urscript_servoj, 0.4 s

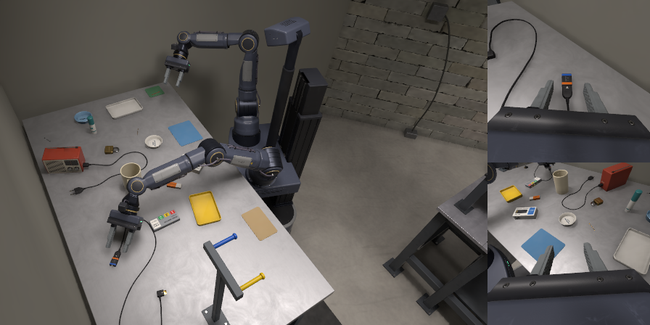R joints 99 -6 77 92 43 78 88, 447 -237 183, 41 71 -57, 87 -50 0, 52. L joints -2 59 -36 36 141 -49 66, 738 512 42, 40 74 -54, 87 -49 -1, 52. Torso joints 278. Base. Camera 579 1182 1211, -25 -62 -74, -96 25 11
servoj([1.7230, -0.0980, 1.3375, 1.6075, 0.7441, 1.3597, 1.5426]) # right
rq_move(134) # right
servoj([-0.0271, 1.0301, -0.6248, 0.6254, 2.4523, -0.8494, 1.1448]) # left
rq_move(133) # left
set_torso([0.278])
set_base([0.000, 0.000, 0.0000])

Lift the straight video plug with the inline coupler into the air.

servoj([1.7227, -0.0984, 1.3363, 1.6076, 0.7449, 1.3603, 1.5417]) # right
servoj([0.0048, 1.0714, -0.6205, 0.6068, 2.4444, -0.8311, 1.1735]) # left
